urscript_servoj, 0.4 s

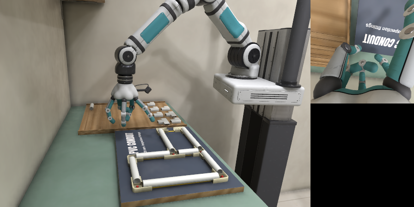R joints -23 40 94 0 45 -37, 597 232 80, 3 1 -100, 50 86 2, 55, tips 0 -17 147, 111 -36 130, 26 36 147, -27 36 147, 20 6 93. Torso joints 728. Base. Camera 468 1034 387, 1 -96 -28, -100 -1 3
servoj([-0.4064, 0.6898, 1.6390, 0.0019, 0.7804, -0.6391])
rq_move(166)
set_thumb([0.000, -0.017, 0.147])
set_index([0.111, -0.036, 0.130])
set_middle([0.026, 0.036, 0.147])
set_ring([-0.027, 0.036, 0.147])
set_little([0.020, 0.006, 0.093])
set_torso([0.728])
set_base([0.000, 0.000, 0.0000])

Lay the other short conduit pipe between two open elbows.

servoj([-0.2220, 0.7502, 1.5302, 0.0002, 0.8171, -0.5907])
set_index([0.112, -0.037, 0.129])
set_middle([0.027, 0.037, 0.147])
set_ring([-0.026, 0.036, 0.146])
